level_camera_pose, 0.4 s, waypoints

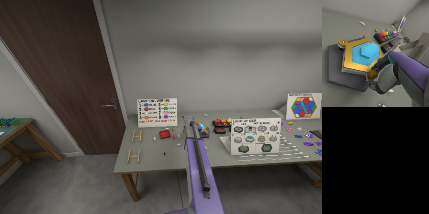R 318 766 692, 0 100 -1, 93 0 37, 27, tips 15 25 122, 24 68 123, 6 67 123, -8 27 66, -17 31 57. Base. Camera 1703, 0 57 82, 100 0 0
R580692423500600499593500537027t500500500i500500500m500500500r500500500l500500500 B500500500

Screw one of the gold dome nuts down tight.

R579691423500600499530501595029i500501500m500502500r499504509l499501510
